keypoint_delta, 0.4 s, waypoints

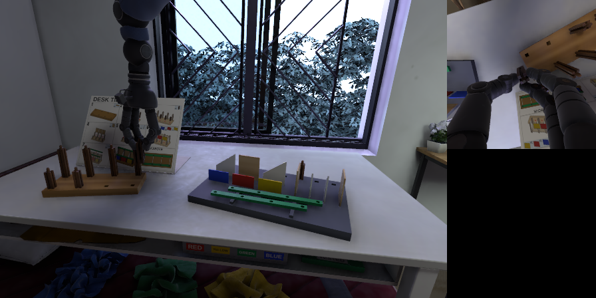R -250 211 696, -5 100 -1, -89 -4 45, 5, tips 0 -16 176, 15 18 178, -15 7 177. Base. Camera 367, 0 31 95, 100 -1 0

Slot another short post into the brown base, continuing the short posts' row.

R411530483496500502504500495t500504498i500494498m500501500 B500500500
